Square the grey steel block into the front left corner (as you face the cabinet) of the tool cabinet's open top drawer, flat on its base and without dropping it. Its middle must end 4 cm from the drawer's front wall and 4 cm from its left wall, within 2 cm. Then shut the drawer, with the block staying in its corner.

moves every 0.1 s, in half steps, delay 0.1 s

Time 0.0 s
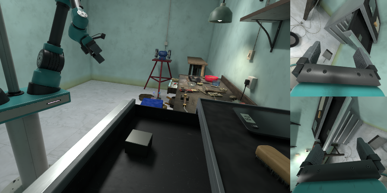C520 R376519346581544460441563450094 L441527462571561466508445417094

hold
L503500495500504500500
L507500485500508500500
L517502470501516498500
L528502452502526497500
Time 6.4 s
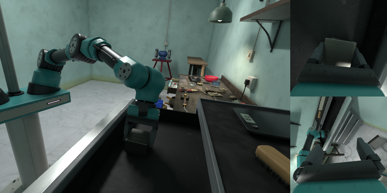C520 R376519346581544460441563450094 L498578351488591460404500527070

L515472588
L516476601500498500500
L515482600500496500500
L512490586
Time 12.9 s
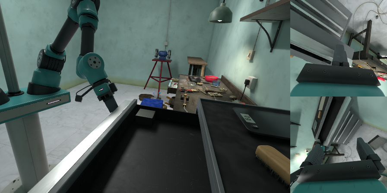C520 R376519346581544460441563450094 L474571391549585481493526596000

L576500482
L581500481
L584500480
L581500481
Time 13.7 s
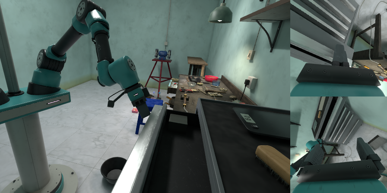C520 R376519346581544460441563450094 L507572383549585481493526596000

L582498479
L578498481
L570498483
L558498487
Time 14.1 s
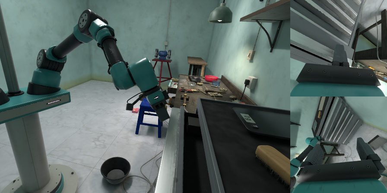C520 R376519346581544460441563450094 L524572378549585481493526596000

L543498489
L530498493
L526498493
L525498495
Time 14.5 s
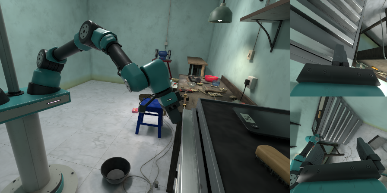C520 R376519346581544460441563450094 L534571376549585481493526596000

L519498496
L514502497
L507502497
hold
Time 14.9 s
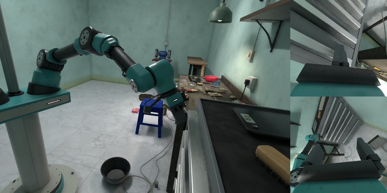C520 R376519346581544460441563450094 L538571375549585481493526596000

L501500498
hold
L500500500500500500520
L492498502
L479496503500500500540
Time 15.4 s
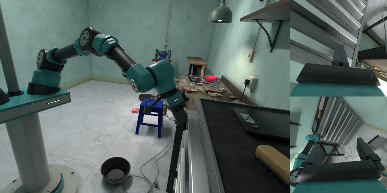C520 R376519346581544460441563450094 L538571375549585481492526596002

L457492508500500500540
L439488513500500500540
L432480518500500500540
L429476519500500500540
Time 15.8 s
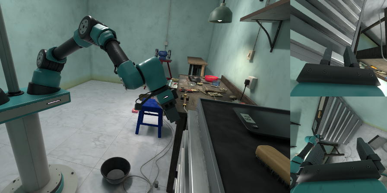C520 R376519346581544461441563450094 L528569377549585481493526596038

L430472517500500500540
L431470515500500500540
L435470516499500502534
L440472516
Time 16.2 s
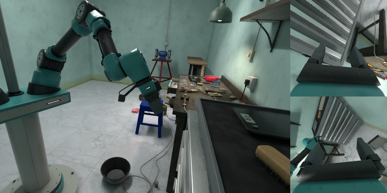C520 R376519346581544461441563450094 L513563381550584481493526596074

L455480511
L471486505
L486496503
hold
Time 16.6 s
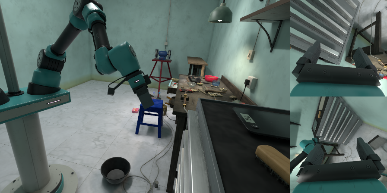C520 R376519346581544460441563450094 L505559383550585481492526596094

hold
hold
hold
hold
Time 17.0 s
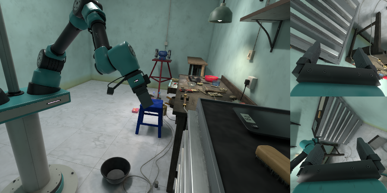C520 R376519346581544460441563450094 L504559383549585481492526596094

hold
hold
hold
hold
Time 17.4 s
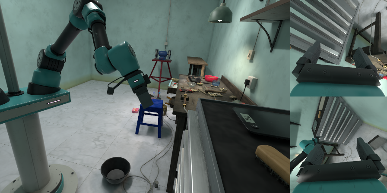C520 R376519346581544460441563450094 L504559383549585481492526596094

hold
hold
hold
hold
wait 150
done
